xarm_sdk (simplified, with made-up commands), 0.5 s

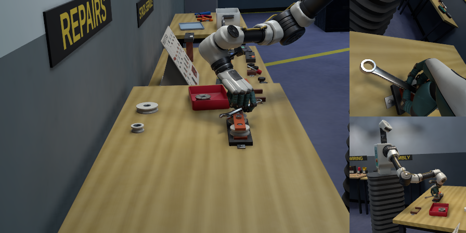R 347 -377 40, 0 0 -100, 0 100 0, 3, tips 18 33 106, 20 59 108, 6 44 63, -10 42 56, -22 41 51. Base. Camera 1422 557 534, -61 -72 -33, -75 66 -4
arm.set_servo_cartesian([347.4, -377.3, 39.6, -180.0, 0.1, -179.8])
arm.set_gripper_position(26)
arm.move_thumb(17.7, 33.2, 106.1)
arm.move_index(20.0, 58.5, 108.0)
arm.move_middle(6.2, 43.7, 63.2)
arm.move_ring(-10.3, 41.6, 56.4)
arm.move_little(-21.6, 40.9, 51.3)
base.move(0.0, 0.0, 0.0)

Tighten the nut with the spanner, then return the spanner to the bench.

arm.set_servo_cartesian([347.5, -376.7, 44.8, -179.9, 0.0, -179.8])
arm.set_gripper_position(0)
arm.move_thumb(18.9, 42.6, 101.5)
arm.move_index(20.9, 47.6, 102.3)
arm.move_middle(6.2, 44.7, 62.4)
arm.move_ring(-10.2, 43.6, 55.5)
arm.move_little(-21.2, 41.0, 51.1)
base.move(-0.2, 0.0, 0.0)
